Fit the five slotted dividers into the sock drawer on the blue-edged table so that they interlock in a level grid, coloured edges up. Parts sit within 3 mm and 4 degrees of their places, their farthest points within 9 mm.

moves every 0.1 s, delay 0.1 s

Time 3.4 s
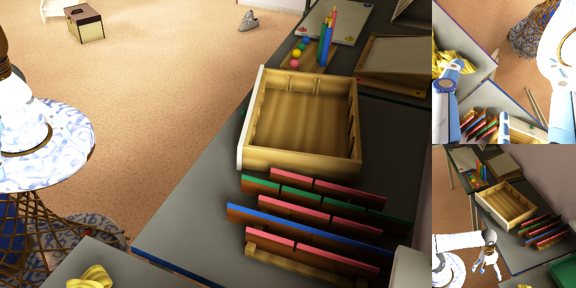C540 R405628404500600500513500599142t500418647i571541647m429541647e338559449

hold
R500497500
R500491500e500491500
R500483500e500482500
R500476500e500478500
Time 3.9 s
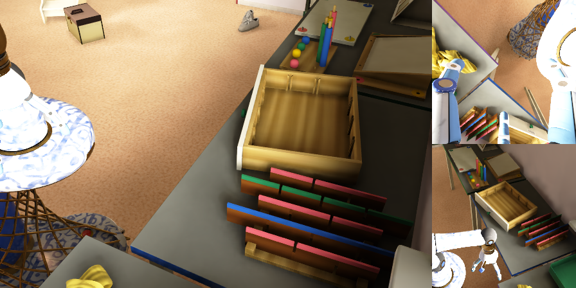C540 R405625404500600500513500599142t500418647i571541647m429541647e337558449

R500475500e500479500
R500476500e500479500
R500479500e500479500
R500481500e500479500
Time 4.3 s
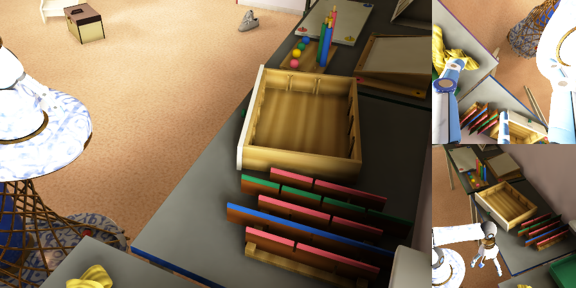C540 R405615404500600500513500599142t500418647i571541647m429541647e337548449

R500486500e501479500
Re501488500
hold
hold
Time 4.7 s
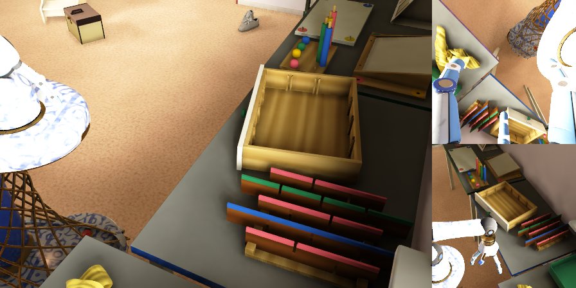C540 R405611404500600501513499599142t500418647i571541647m429541647e338540449

hold
R500499500
hold
B504501499
B510503498
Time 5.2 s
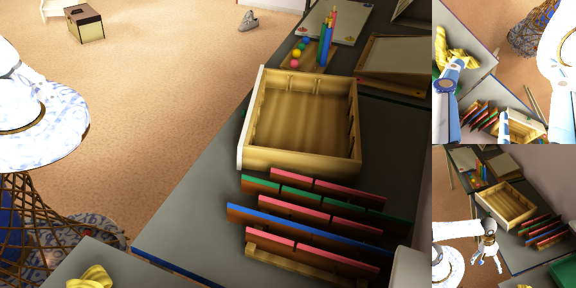C540 R405610404500600500513500599142t500418647i571541647m429541647e338541449

B517505497
B524507495
B530509494
B535510493
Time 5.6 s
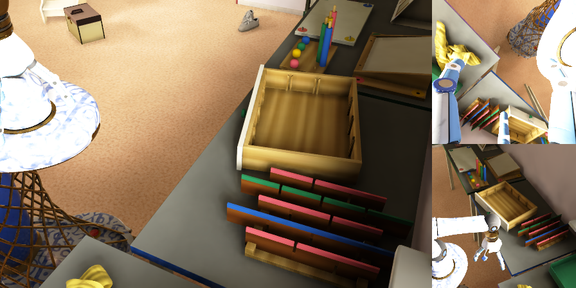C540 R413610405500600500515499599142t500418647i571541647m429541647e344541450

B539511492
B543512491
B547513491
B550514491
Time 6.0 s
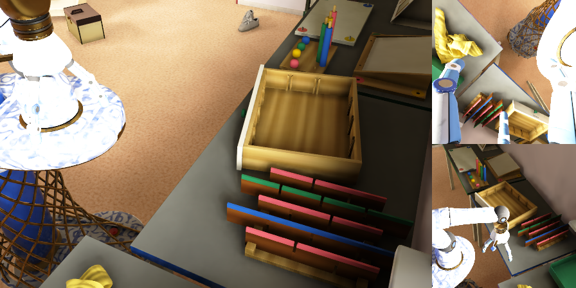C540 R430610406500600500517500599142t500418647i571541647m429541647e361541452

B549514490
B549515490
B548514490
B546513491
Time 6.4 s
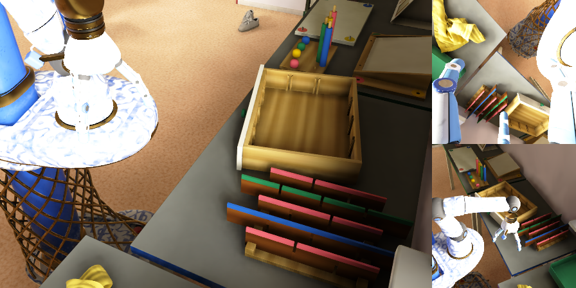C540 R450610406500600500520500598142t500418647i571541647m429541647e383541455

B543512492
B538511493
B534510493
B528508494
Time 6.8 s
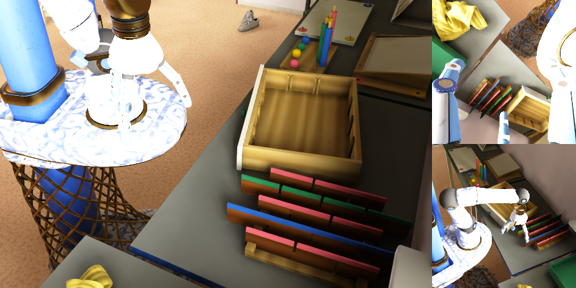C540 R468610407500600500522500597142t500418647i571541647m429541647e402541457

B522506496
B514504497
B507502498
hold
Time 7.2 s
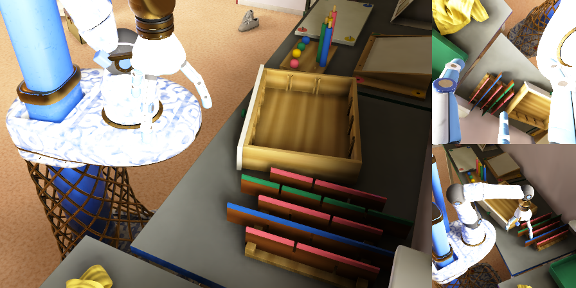C540 R475610406500600500524500597142t500418647i571541647m429541647e412541457

hold
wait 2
Rt500503500i498499500m502499500
R501500500t500508500i493496500m507496500
R504500500t500512500i490494500m510494500
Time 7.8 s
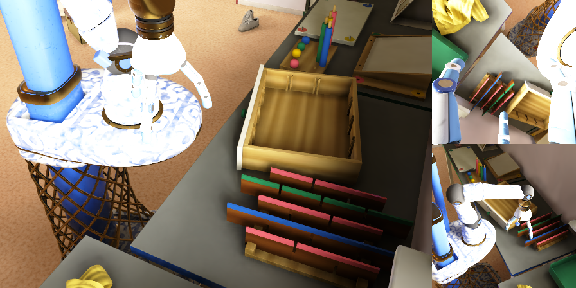C540 R475610406500600500524500597142t500419647i570541647m430541647e412541457

R507500501t500511500i491495500m509495500
R511501501500501500500t500508500i491495500m509495500
R516503501t500506500i491495500m509495500
R521505502500501500500t500505500i491495500m509495500
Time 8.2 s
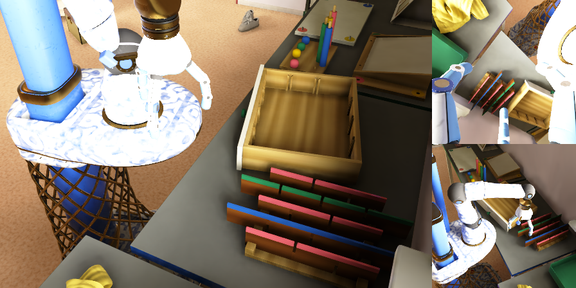C540 R478611407500600501524499597120t500432647i559534647m441534647e415540457

R526507503500501500500t500505500i491495500m509495500
R529510503500501500500t500506500i491495500m509495500
R533513503500501500500t500507500i491494500m509494500
R534517503500502499500t500508500i490494500m510494500
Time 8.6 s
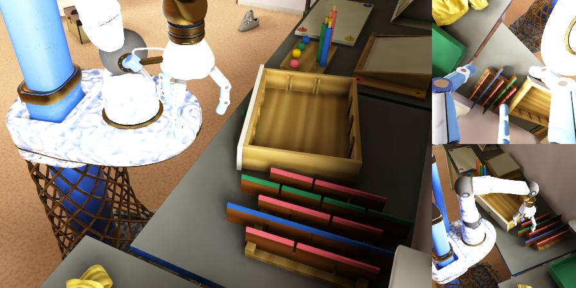C540 R489614408499600501526499597099t500439647i548528647m452528647e427537457

R534519504500502499500t500508500i490494500m510494500e564492529
R532518504t500508500i490494500m510494500e584499547
R532519503499501499500t500508500i489494500m511494500e577508539
R531523501499502499500t500509500i489494500m511494500e558513519
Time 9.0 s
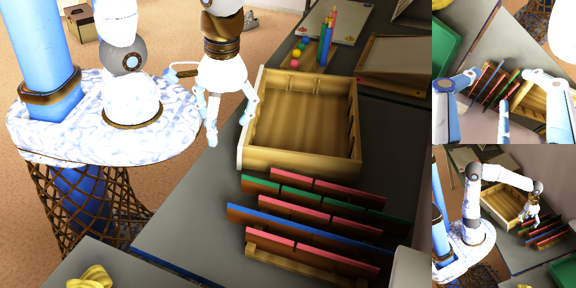C540 R503621410500600501528499596075t500449647i537521647m463521647e455534469

R531525501t500512499i495497499m505497499
R534526503500502500500t500512499i495497499m505497499
R536527504500502500500t500512500
R536527503500502499500t500502500i495497499m505497499
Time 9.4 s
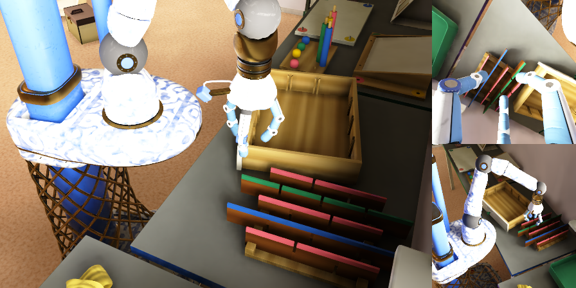C540 R517632410499600500530500595053t500462646i528516646m472516646e478540475

R535527504t500511496i482490493m518490493
R535526504500501499500t500504500i499500500m501500500e531520500
R536526504500502499500t500508498i494497498m506497498e530522500
R535526504500502499500t500514496i489493495m511493495e528522499
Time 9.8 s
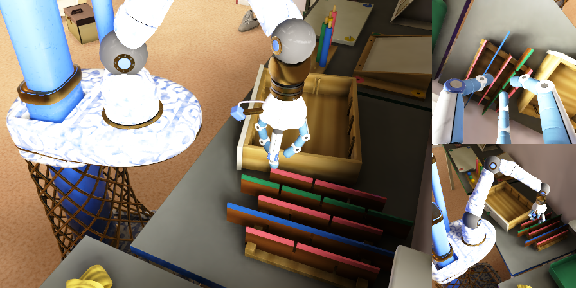C540 R533644412499600500532500595029t500472644i517510643m483510643e494549475

R534526503t500499501i506503502m494503502
R535525504500502499500
R534524504
R531522504500501499500
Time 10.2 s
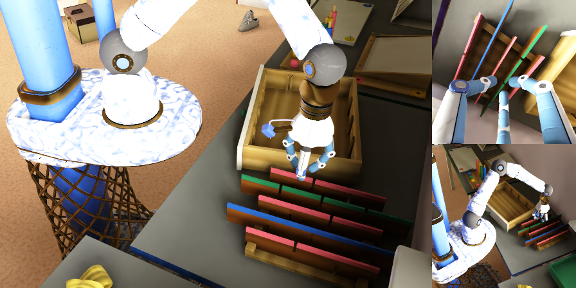C540 R548656413499600500535500594031t500475645i519511645m481511645e506560474

R529520503500501498500
R525518503e514520499
R521515502500502499500e513519499
R515512501
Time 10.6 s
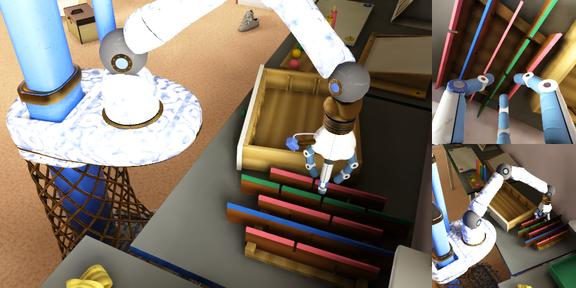C540 R561665415500600501536500593041t500471646i525514646m475514646e514570472

R510509501
R506506501
R503504500
hold
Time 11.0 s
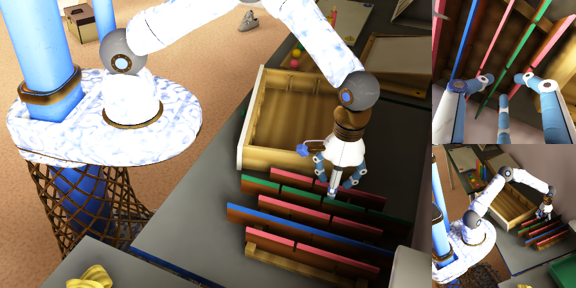C540 R566670415500600501538499593042t500471646i525514646m475514646e517574471

R500501500
hold
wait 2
R500501500t500504500i496498500m504498500
R501504500
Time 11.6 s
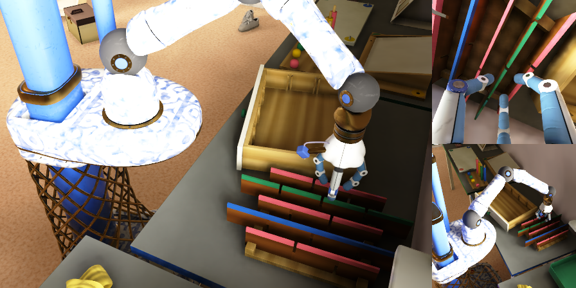C540 R566670415500600501538499593042t500471646i525514646m475514646e517575471

R502509500t500504500
R503514500t500504500i496498500m504498500
R502518500t500504500i496498500m504498500
R501519499t500504500
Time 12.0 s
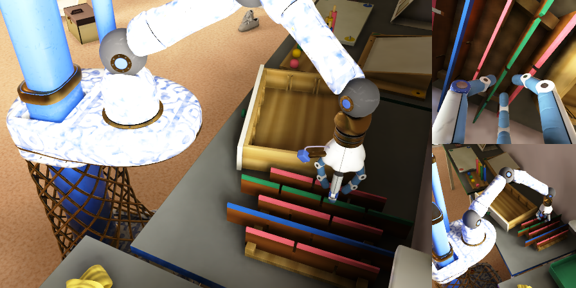C540 R567674415500600501538499593032t500476646i521512646m479512646e518577470

R501518499t500504500i496498500m504498500
R501516500499499500500t500504500i496498500m504498500
R500511500t500504500i496498500m504498500
R500506501500500500500t500504500i496498500m504498500
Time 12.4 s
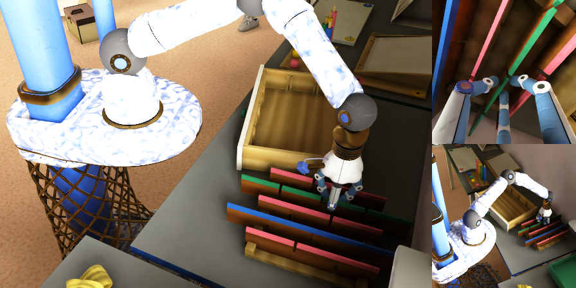C540 R567682415500600500537500593022t500481646i517510646m483510646e520581469

Rt500504500i496498500m504498500
Rt500504500i496497500m504497500
Rt500504500i496497500m504497500
Rt500500501i496497500m504497500
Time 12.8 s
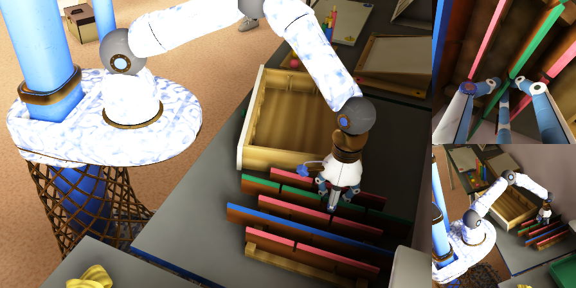C540 R567684415500600500537500593013t500486646i512507646m488507647e520582469

Rt500499500i496498500m504498500
Ri496497500m505497500
Ri495497500m505497500
Ri495497500m505497500
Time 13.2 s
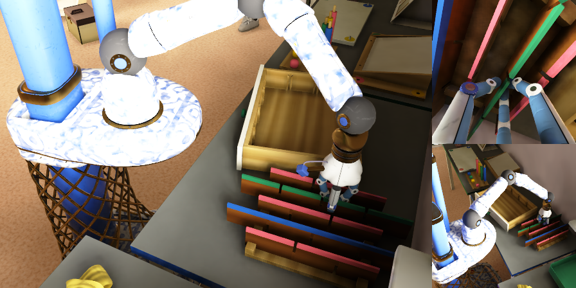C540 R567684415500600500537500593007t500485647i508505647m492505647e520582469

Rt500512494i487493491m513492491
Rt500523487i475486478m525486478
Rt500530481i468482467m532482467
R499498499t500528482
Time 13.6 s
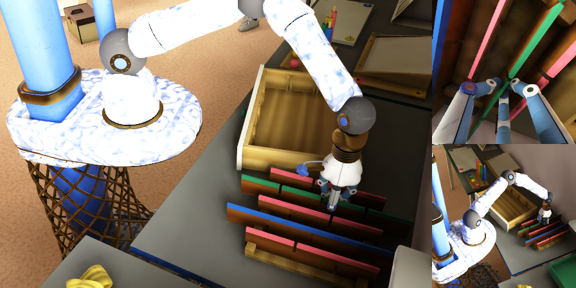C540 R567684415500600500537500593001t500487646i505503646m495503646e520582469

R499494499
R499485500e497494504
R500475500i469482470m531482470e495490506
R500466500e492484505
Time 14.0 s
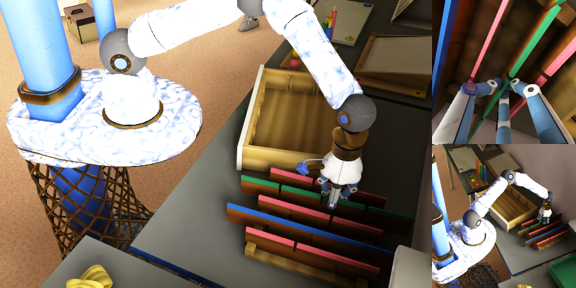C540 R567681415500600500537500593000t500488646i505503645m495503645e520580469

R499462501e490482505
R498464506500503500500
R497470514500507500500
R495481529501514500500
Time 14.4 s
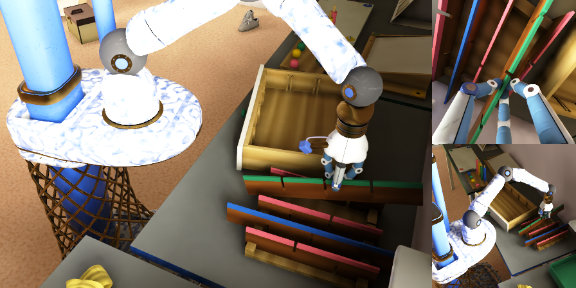C540 R567666416501600500539500592000t500488646i505503645m496503645e516573472

R492491543501520500500
R490497555500525501500e486489544
R489499560500528501500e484492548
R489500563501530500500m528479471e481493547
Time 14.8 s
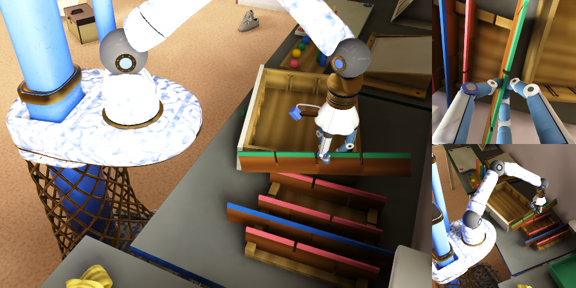C540 R563660433501600500563500578000t500488646i506501646m498505645e510566486

R488500563501530500500m522477475e478495544
R488500563502530501500t500529481i465488470m514475480e477497542
R489500564502531500500t501531479i463492470m503473487e476499540
R489501563502532500500i463492471m507478484e474502538
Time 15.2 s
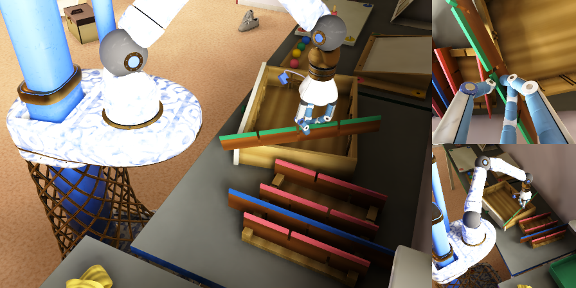C540 R558660460501600499590500545015t500484648i511493644m516508636e500563506

R488501563502532501500e474505536
R489502559502530501500e475507534
R490503554502527500500e477508530
R492505541501520500500e482508522
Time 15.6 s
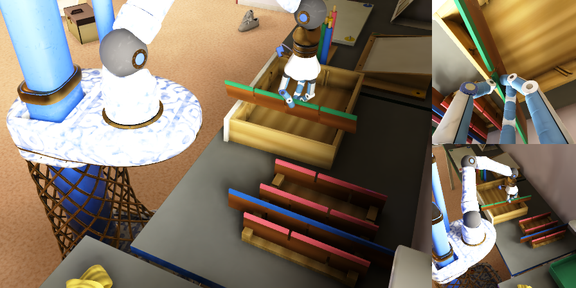C540 R553661487501600500600499501012t500485647i511493645m513507637e488565523

R495506527501513501500e490507514
R498505514501507501500
R499504505501503500500
R500503501
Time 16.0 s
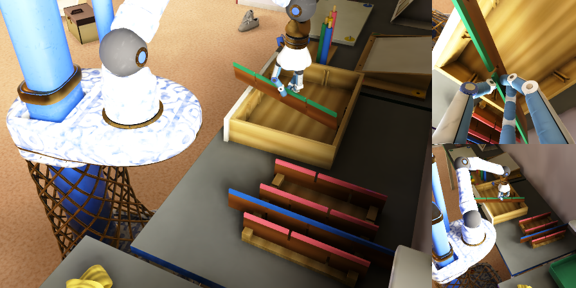C540 R551663500500600501598500479012t500485647i511493645m513507637e483568530

hold
hold
hold
R499489499
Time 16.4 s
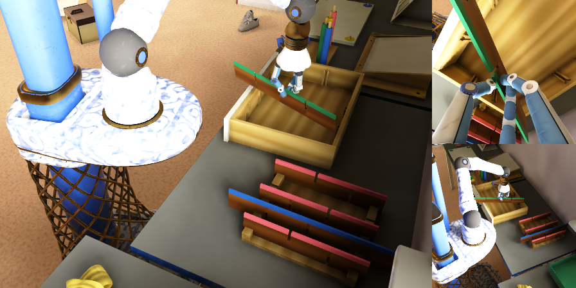C540 R551664500500600502598500478012t500485647i511493645m513507637e483568530

R499475499
R500453500e485483493
R500436500e482480491
R499445500t500530480i464490470
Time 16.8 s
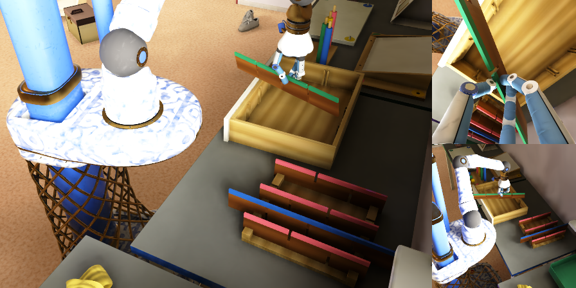C540 R551649500501600502598500479012t500485647i511493645m513507637e479563528

R500465499
R501485499
hold
hold
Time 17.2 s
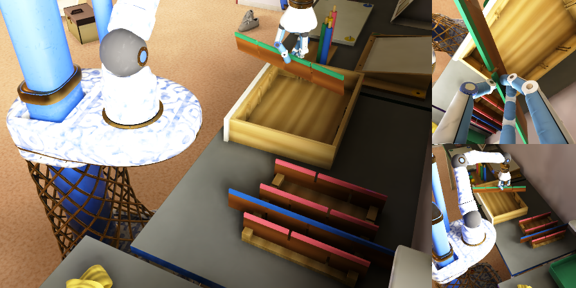C540 R550636500501600502598500478013t500485647i511493645m513507637e475558525

hold
R500499500
R500497500
R500495500
R500494500
R500495500
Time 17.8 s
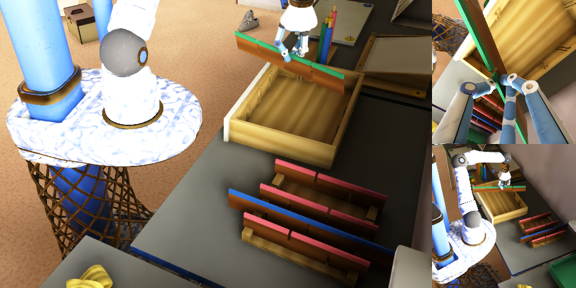C540 R551635500501600501598500478013t500485647i511493645m513507637e474558525

R500497500
hold
hold
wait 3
R500500500499500500500
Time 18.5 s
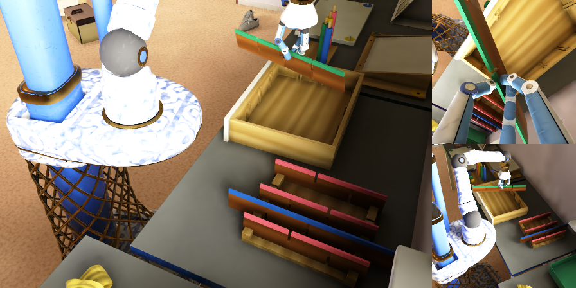C540 R551634500501600502598500478013t500485647i511493645m513507637e474557524

R500501501499500501500
R500502502498501501500
R500503502498501502500
R499504503497500502500
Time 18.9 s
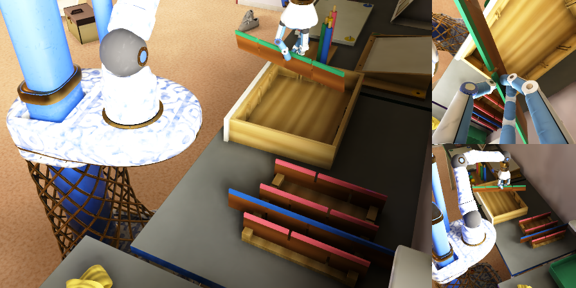C540 R551635501499600499597500478013t500485647i511493645m513507637e475558525

R500506504496500502500
R500507505496501503500
R500508506495502503500i464489469
R500509506494501503500
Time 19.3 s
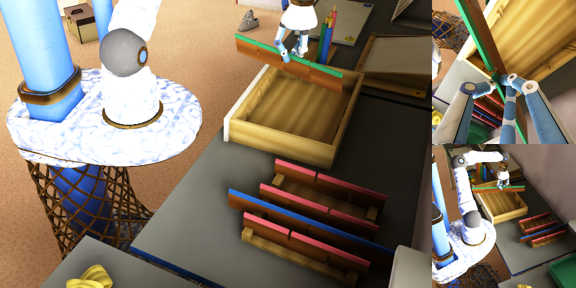C540 R550638503495600493597503477013t500485647i511493645m513507637e476562528

R500510508493501504500
R500511509493502505500
R500513509492502505500e508522513
R500513509491502506500
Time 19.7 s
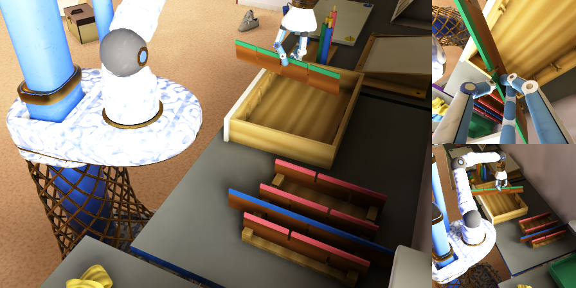C540 R550642506489598483596507474013t500485647i511493645m514507637e478568533

R500514510491502506500
R500515510491502506500
R499515511491501506500
R500515511490502506500
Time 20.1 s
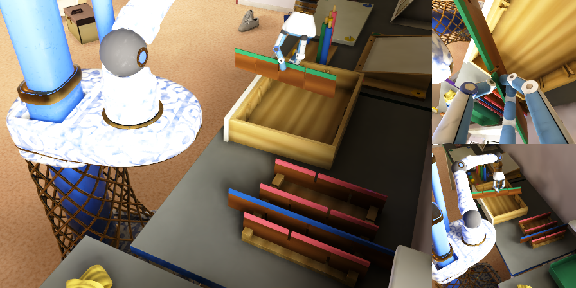C540 R550649510479593470595511470013t500485647i511493645m514507637e482578538

R500516510490502506500i464488469m510480484
R500516510491502506500
R499515510491502505500
R500514510491502505500
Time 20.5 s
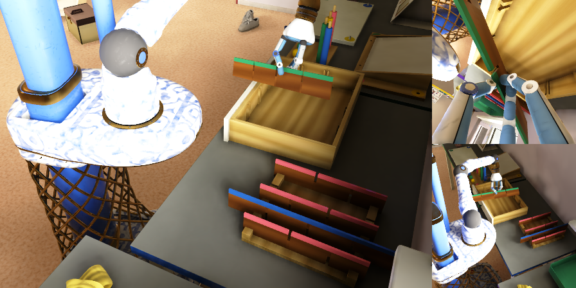C540 R549655514470585457593515465013t500485647i511493645m514507637e487589540

R500513510492501505500
R500513508493501505500
R500512507493501504500
R500511507494502504500
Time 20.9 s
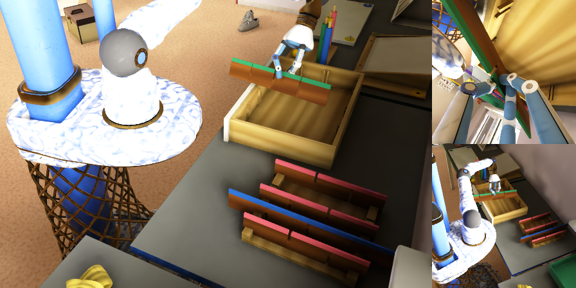C540 R549661518463577448591517462014t500485647i512492644m514506637e492599540

R500509506495502503500m508481485
R500507504495501502500
R500506504496500502500
R500505503497501502500i463491470m507482487
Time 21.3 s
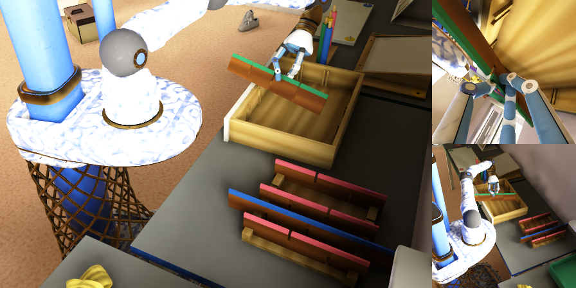C540 R549664520459570442589519459014t500486647i512491644m515505636e496606539

R500505502497501501500i462494471m509481484
R500503502
R499502502499500500500
hold
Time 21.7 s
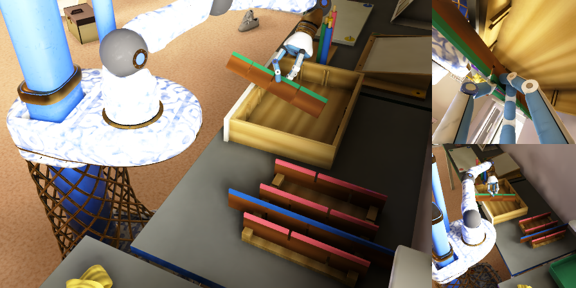C540 R549666521457568440589519458014t500487647i513491644m515506636e499609537

hold
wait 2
R500499500499500500500
R500496500
R500489500
